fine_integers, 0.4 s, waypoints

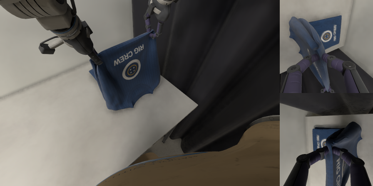R 539 -263 330, 48 3 -87, -85 -23 -48, 1, tips 0 0 144, 0 18 145. L 470 -25 328, 52 -22 -82, 85 23 48, 2, tips 0 -3 143, 0 -21 145. Base. Head -23 53. Camera 90 -31 565, 55 -23 -80, -39 -92 0
53940,-26285,32988,-21624,17021,-5283,131,0,9,14396,0,1799,14450,46968,-2500,32819,16498,19558,2407,167,0,-284,14253,0,-2110,14498,0,0,0,-4008,9215

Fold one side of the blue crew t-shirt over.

51439,-26849,36641,-21612,16918,-5296,0,0,2573,12526,0,-2037,12185,44407,-3110,36385,16478,19602,2509,0,0,-2539,12601,0,1865,12271,-17,-26,-5,-4005,9216
